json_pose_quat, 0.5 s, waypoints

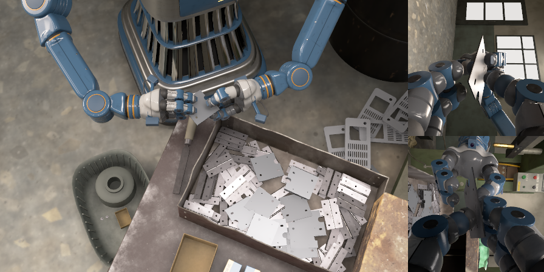R 520 -195 209, 37 93 3, -1 -3 100, 0, tips 0 -11 114, 15 8 119, -15 9 118. L 534 -129 198, 0 -100 -3, 6 -3 100, 23, tips 0 24 116, 15 -22 118, -15 -22 118. Camera 1094 -385 1409, -37 15 -92, 37 93 0
{"right": {"position": [0.520, -0.195, 0.209], "rotation": [0.136, 0.134, 0.684, 0.704], "gripper": 0.000, "thumb": [0.000, -0.011, 0.114], "index": [0.015, 0.008, 0.119], "middle": [-0.015, 0.009, 0.118]}, "left": {"position": [0.534, -0.129, 0.198], "rotation": [0.696, 0.717, 0.020, -0.021], "gripper": 0.023, "thumb": [0.000, 0.024, 0.116], "index": [0.015, -0.022, 0.118], "middle": [-0.015, -0.022, 0.118]}}

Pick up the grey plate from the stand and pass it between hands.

{"right": {"rotation": [0.137, 0.135, 0.686, 0.702], "thumb": [0.000, -0.008, 0.112], "index": [0.015, 0.004, 0.116], "middle": [-0.015, 0.004, 0.115]}, "left": {"position": [0.534, -0.142, 0.200], "rotation": [0.696, 0.718, 0.020, -0.020], "gripper": 0.012, "thumb": [0.000, 0.017, 0.115], "index": [0.015, -0.016, 0.116], "middle": [-0.015, -0.016, 0.116]}}
